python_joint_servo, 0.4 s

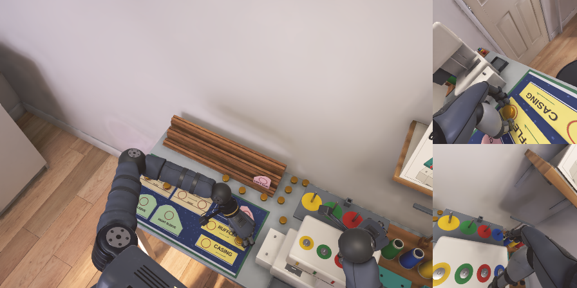R joints 92 34 -62 95 -118 99 -128, 599 -146 1108, 0 0 -100, 100 0 0, 96, tips 15 -12 123, 21 106 124, 4 106 125, -13 107 122, -28 104 102. L joints 63 55 -85 111 91 -45 -36, 434 128 784, 0 -4 -100, -14 99 -4, 31, tips 15 -24 124, 24 -70 125, 7 -70 125, -10 -40 64, -21 -39 59. Torso joints 631. Camera 115 -188 2085, 32 45 -83, 80 -60 -2
right.servo_j([1.606, 0.586, -1.076, 1.656, -2.062, 1.721, -2.236])
right.gripper.move(0.096)
right.move_thumb(0.015, -0.012, 0.123)
right.move_index(0.021, 0.106, 0.124)
right.move_middle(0.004, 0.106, 0.125)
right.move_ring(-0.013, 0.107, 0.122)
right.move_little(-0.028, 0.104, 0.102)
left.servo_j([1.097, 0.964, -1.485, 1.937, 1.592, -0.787, -0.622])
left.gripper.move(0.031)
left.move_thumb(0.015, -0.024, 0.124)
left.move_index(0.024, -0.070, 0.125)
left.move_middle(0.007, -0.070, 0.125)
left.move_ring(-0.010, -0.040, 0.064)
left.move_little(-0.021, -0.039, 0.059)
torso.move(0.631)

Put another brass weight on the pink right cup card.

right.servo_j([1.603, 0.586, -1.078, 1.656, -2.064, 1.719, -2.236])
left.servo_j([1.165, 0.967, -1.447, 1.880, 1.636, -0.810, -0.538])
left.gripper.move(0.037)
left.move_thumb(0.015, -0.021, 0.124)
left.move_index(0.024, -0.073, 0.125)
left.move_middle(0.007, -0.073, 0.125)
left.move_ring(-0.010, -0.040, 0.066)
torso.move(0.632)
